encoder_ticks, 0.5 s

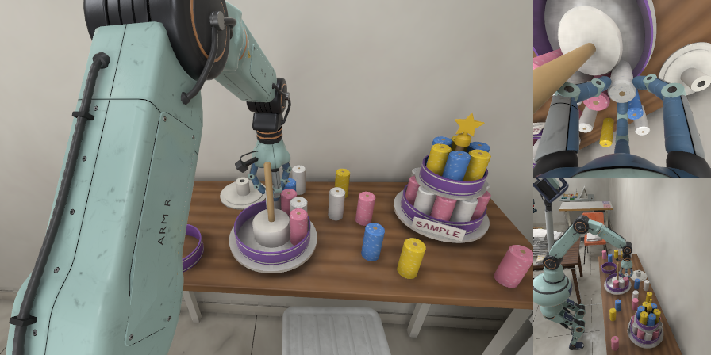R joints 10 27 89 2 55 -29, 518 -91 121, 1 1 -100, 95 31 1, 36, tips 0 -26 146, 22 12 146, -22 13 146. Torso joints 251. Base. Camera -82 -164 559, 83 12 -55, 10 -99 -7
2162,2351,3061,2075,2673,1717,36,0,-26,146,22,12,146,-22,13,146,251,0,0,2048

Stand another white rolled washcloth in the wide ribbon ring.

2162,2351,3061,2075,2673,1717,46,0,-31,146,27,16,146,-26,16,146,251,0,0,2048
